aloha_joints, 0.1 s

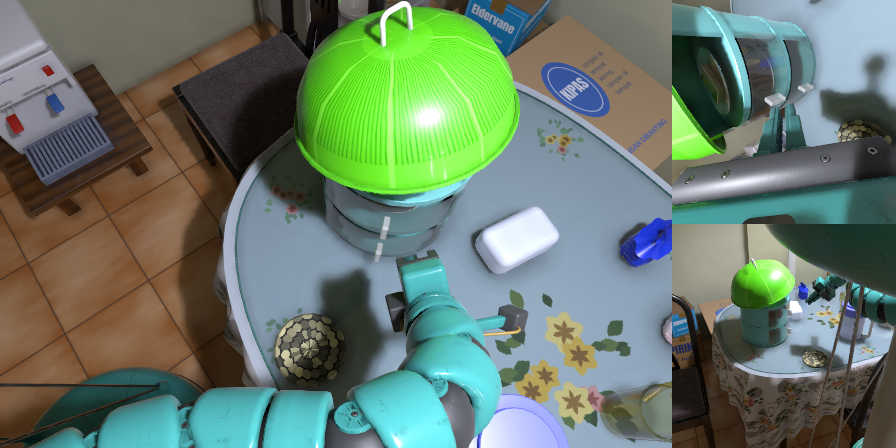R joints 56 6 -34 18 -18 -33 -9, 709 -158 234, 40 57 -72, -21 -71 -67, 7. Torso joints 831. Camera 503 -250 833, 25 31 -92, 80 -60 1
[0.971, 0.106, -0.586, 0.309, -0.322, -0.576, -0.149, 0.06, 0.831]

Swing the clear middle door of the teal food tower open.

[1.003, 0.062, -0.529, 0.319, -0.057, -0.548, -0.189, 0.08, 0.832]
